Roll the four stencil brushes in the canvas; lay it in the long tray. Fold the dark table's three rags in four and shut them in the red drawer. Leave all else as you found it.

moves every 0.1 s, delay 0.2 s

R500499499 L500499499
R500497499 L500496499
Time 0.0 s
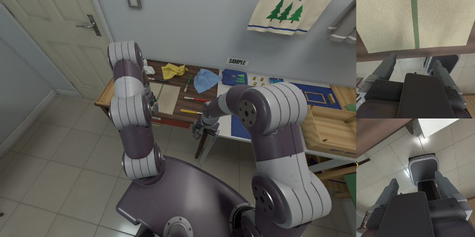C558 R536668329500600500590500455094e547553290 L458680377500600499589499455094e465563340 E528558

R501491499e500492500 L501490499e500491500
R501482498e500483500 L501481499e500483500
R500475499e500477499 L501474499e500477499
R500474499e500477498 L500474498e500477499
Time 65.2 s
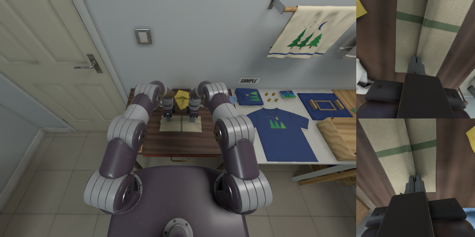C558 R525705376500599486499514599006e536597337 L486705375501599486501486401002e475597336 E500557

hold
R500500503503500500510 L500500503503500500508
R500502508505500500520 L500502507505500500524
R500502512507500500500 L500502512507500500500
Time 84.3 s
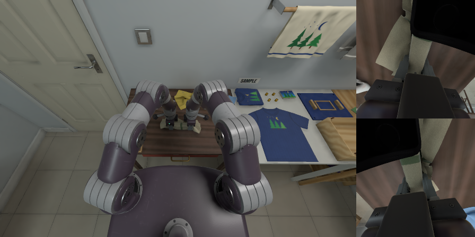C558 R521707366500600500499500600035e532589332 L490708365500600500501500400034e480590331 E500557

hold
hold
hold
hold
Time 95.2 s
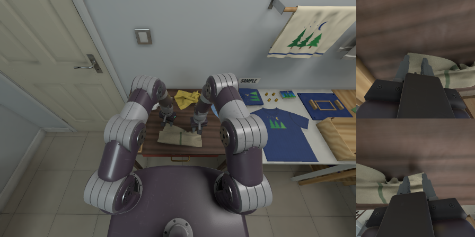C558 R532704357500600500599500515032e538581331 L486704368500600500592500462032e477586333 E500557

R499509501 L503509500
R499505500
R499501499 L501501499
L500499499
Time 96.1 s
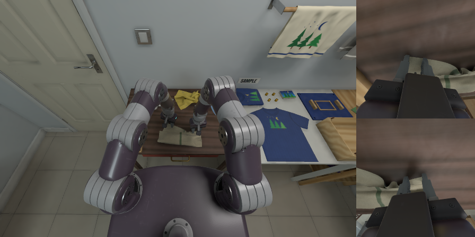C558 R531708358500600500599500515032e537585332 L487708368500600500592500462032e478590334 E500557

R500501499 L500501499
R500502499 L500502499
R500502500 L500502499
R500502500500500500494 L500502499500500500495
hold
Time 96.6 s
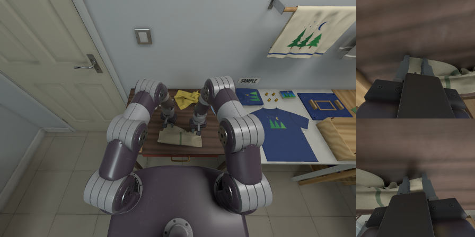C558 R532709358500600500599500515032e537586333 L487709368500600500592500462032e478591334 E500557

R500502499
hold
R500502499500500500495 L499502499500500500495
hold
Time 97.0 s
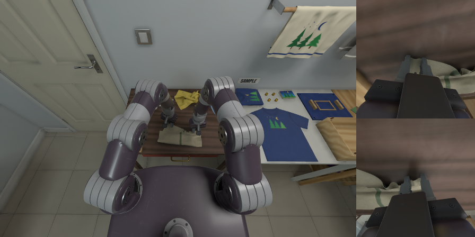C558 R531709359500600500599500515026e537586333 L488709368500600500592500462027e478591334 E500557

R500501499
hold
R500502499500500500496 L499502499500500500495
hold
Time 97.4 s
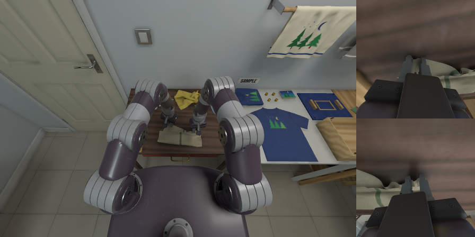C558 R531709359500600500599500515022e537586333 L487709368500600500592500462022e478591334 E500557

hold
L500502499
R500501499500500500494 L500502499500500500495
hold
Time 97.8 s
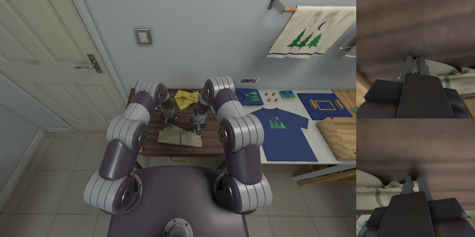C558 R531709359500600500599500515018e537586333 L487709369500600500592500462017e478591334 E500557

hold
R500502498
R500502498500500500497 L499501499500500500496
hold
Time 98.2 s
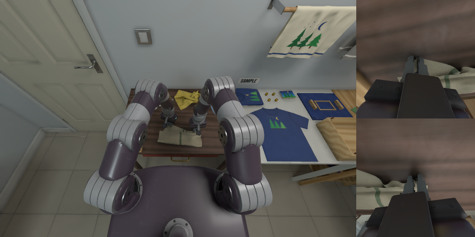C558 R531709359500600500599500515012e537586333 L487709368500600500592500462012e478591334 E500557

L500502499
hold
R500501499500500500497 L500502499500500500497
hold
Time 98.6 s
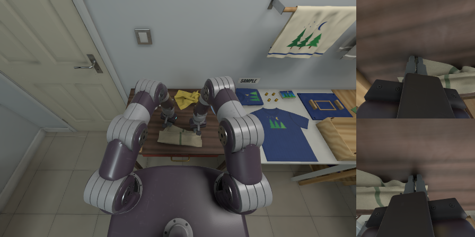C558 R531709359500600500599500515008e537586333 L487709368500600500592500462008e478591334 E500557

R500502499
hold
hold
hold
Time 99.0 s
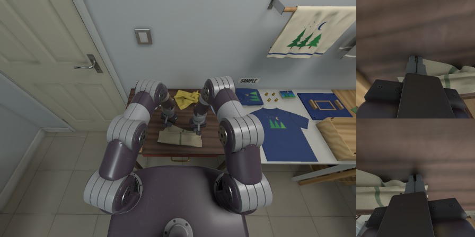C558 R531709359500600500599500515006e537586333 L487709368500600500592500462006e478591334 E500557

hold
hold
hold
hold
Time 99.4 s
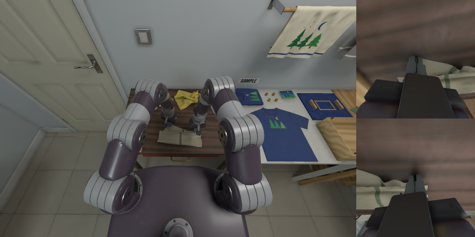C558 R532709359500600500599500515006e537586333 L487709369500600500592500462006e478591334 E500557

hold
hold
hold
R500501499
hold
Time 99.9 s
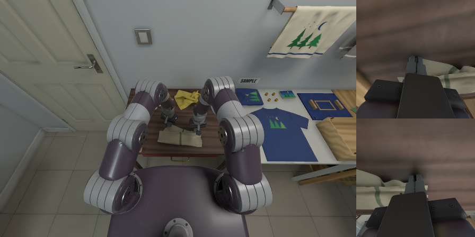C558 R532709359500600500599500515006e537586333 L487709369500600500592500462006e478591334 E500557

R500502499
hold
hold
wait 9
R500501499
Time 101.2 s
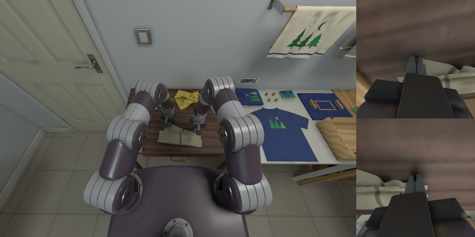C558 R532709359500600500599500515006e537586333 L487709369500600500592500462006e478591334 E500557

hold
R500502499
hold
hold
hold
